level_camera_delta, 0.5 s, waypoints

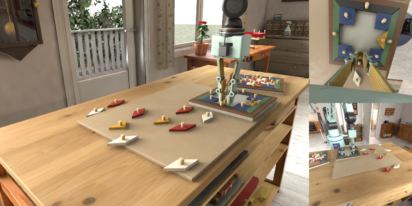R 281 312 899, 1 100 0, 74 0 -68, 21. Camera 1198, -1 35 94, 100 2 0

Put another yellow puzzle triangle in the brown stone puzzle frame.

R460460480500473500535
